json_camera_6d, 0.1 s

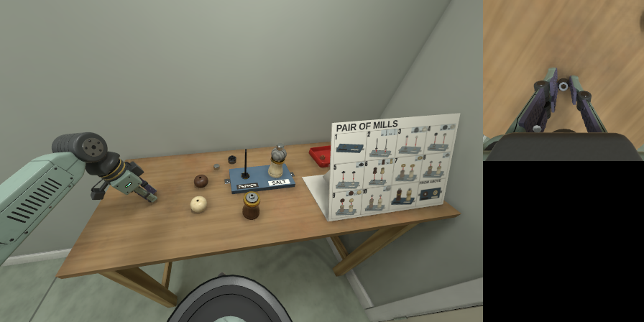R -316 117 555, 19 60 78, 71 46 -53, 19. Base. Head -9 41. Camera 1339, 0 -75 -66
{"arm": {"position": [-0.316, 0.117, 0.555], "rotation": [0.677, -0.653, 0.338, 0.712, 0.465, -0.527], "gripper": 0.019}, "base": [0.000, 0.000, 0.000], "head": [-0.160, 0.721]}

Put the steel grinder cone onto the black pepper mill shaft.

{"arm": {"position": [-0.315, 0.111, 0.550], "rotation": [0.689, -0.646, 0.329, 0.699, 0.473, -0.536], "gripper": 0.011}, "base": [0.000, 0.000, 0.000], "head": [-0.159, 0.720]}
